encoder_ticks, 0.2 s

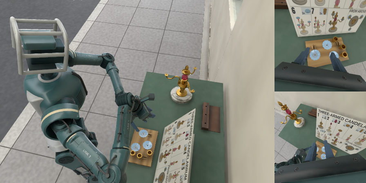R joints 93 66 -75 133 72 -82 -120, 441 -219 373, 59 9 -80, 14 -99 -1, 25. L joints 63 14 -94 101 -145 55 47, 421 -121 127, 38 -51 -77, -79 -61 1, 69. Torso joints 487. Base. Camera 205 -796 1254, 18 63 -76, 95 -30 -2
3105,2799,1192,3563,2863,1110,681,25,2764,2203,977,3198,394,2674,2584,69,487,0,0,2048

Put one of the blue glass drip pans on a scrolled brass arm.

3106,2799,1192,3563,2864,1110,681,25,2751,2126,940,3081,412,2584,2521,69,487,0,0,2048
